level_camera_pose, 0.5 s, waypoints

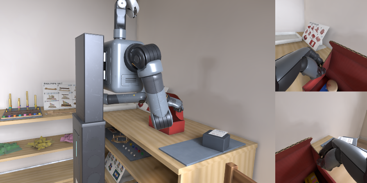R 287 282 1263, 28 71 65, 92 0 -39, 0, tips 20 41 122, 25 60 125, 6 55 123, -14 43 57. L 166 286 1419, 70 71 9, 12 0 -99, 1, tips 19 -39 123, 25 -61 125, 6 -53 122, -14 -43 56. Base. Camera 1216, 0 13 99, 100 -3 0
R572571566528571565592500461000t500500500i500500500m500500500r500500500 L541572605570571509512500401001t500500500i500500500m500500500r500500500 B500500500

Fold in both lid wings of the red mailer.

R566581562534563570592494462000t497510496i499491497m500498499 L536580600577563513512506401000t500487495i499511496m500501499
